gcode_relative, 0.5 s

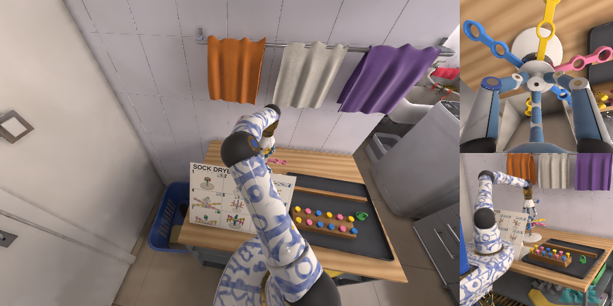R 593 101 160, 0 1 -100, -76 -65 -1, 28, tips 0 -23 146, 19 11 145, -19 10 145. Base. Camera 18 164 797, 66 11 -74, 17 -99 0

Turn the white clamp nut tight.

G91 G1 X-0.7 Y-0.1 Z1.2 A-0.3 B-0.8 C52.9 S36.8
M100 (thumb) 0.0 -3.9 0.2
M100 (index) 2.8 1.5 0.3
M100 (middle) -4.4 2.1 0.3
